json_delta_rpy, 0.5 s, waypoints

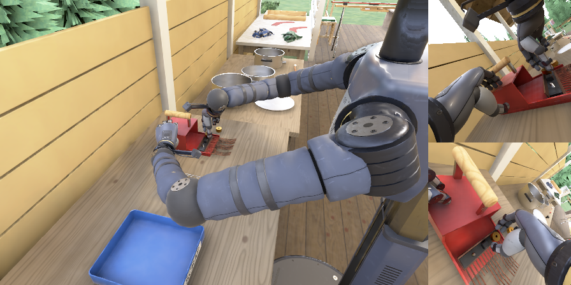R 563 -182 49, 2 -2 -100, 60 -80 2, 33, tips 15 23 124, 23 71 125, 6 71 125, -10 41 66, -21 39 60. L 650 -67 67, 35 -63 -69, -32 61 -72, 48, tips 15 -15 124, 21 -78 126, 3 -78 125, -12 -79 122, -28 -81 109. Base. Camera 157 630 628, 35 -74 -57, -91 -42 0

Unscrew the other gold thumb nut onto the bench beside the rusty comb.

{"right": {"position": {"x": 1.8, "y": -0.9, "z": -5.6}, "rotation": {"roll": -0.2, "pitch": 0.4, "yaw": 0.7}, "grip": 0.24, "thumb": {"thumb_x": 0.0, "thumb_y": 5.0, "thumb_z": 0.0}, "index": {"index_x": 0.0, "index_y": -5.0, "index_z": 0.0}, "middle": {"middle_x": 0.0, "middle_y": -5.0, "middle_z": 0.0}, "ring": {"ring_x": 0.0, "ring_y": -0.1, "ring_z": -0.7}, "little": {"little_x": 0.2, "little_y": 0.0, "little_z": 0.1}}, "left": {"position": {"x": 0.3, "y": 1.6, "z": -15.5}, "rotation": {"roll": 1.6, "pitch": 1.5, "yaw": 0.3}, "grip": 0.35, "thumb": {"thumb_x": 0.1, "thumb_y": 0.5, "thumb_z": 0.2}, "index": {"index_x": 0.2, "index_y": 1.9, "index_z": -0.8}, "middle": {"middle_x": 1.2, "middle_y": 20.0, "middle_z": -4.4}, "ring": {"ring_x": -0.1, "ring_y": -0.7, "ring_z": -0.1}, "little": {"little_x": 0.0, "little_y": -0.2, "little_z": 0.0}}, "base": {"forward": -0.2, "left": 0.0, "turn_left": 0.0}}
